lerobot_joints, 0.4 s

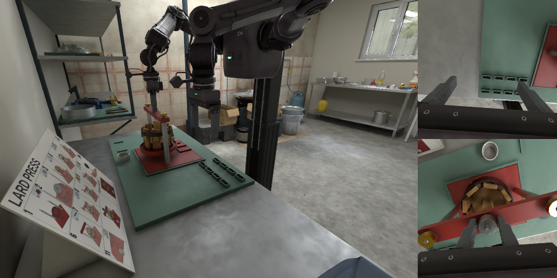R joints 113 4 -131 77 -56 31 -5, 556 -39 268, 0 0 -100, -18 -98 0, 38. L joints 112 53 -124 93 -73 12 128, 506 331 265, 0 0 -100, 0 -100 0, 110. Torso joints 863. Base. Camera 785 830 451, -48 -80 -36, -86 51 0
{"right_j1.pos": 113.1, "right_j2.pos": 3.6, "right_j3.pos": -131.0, "right_j4.pos": 76.6, "right_j5.pos": -56.1, "right_j6.pos": 30.9, "right_j7.pos": -5.5, "right_grip.pos": 34, "left_j1.pos": 112.1, "left_j2.pos": 53.5, "left_j3.pos": -124.0, "left_j4.pos": 93.4, "left_j5.pos": -73.2, "left_j6.pos": 11.9, "left_j7.pos": 127.9, "left_grip.pos": 100, "t1.pos": 863.1, "forward.pos": 0.0, "left.pos": 0.0, "turn_left.pos": 0.0}

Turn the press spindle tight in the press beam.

{"right_j1.pos": 113.3, "right_j2.pos": 3.3, "right_j3.pos": -131.3, "right_j4.pos": 76.6, "right_j5.pos": -55.8, "right_j6.pos": 31.0, "right_j7.pos": -59.7, "right_grip.pos": 34, "left_j1.pos": 112.1, "left_j2.pos": 53.5, "left_j3.pos": -124.1, "left_j4.pos": 93.4, "left_j5.pos": -73.1, "left_j6.pos": 11.9, "left_j7.pos": 127.8, "left_grip.pos": 100, "t1.pos": 863.4, "forward.pos": 0.0, "left.pos": 0.0, "turn_left.pos": 0.0}
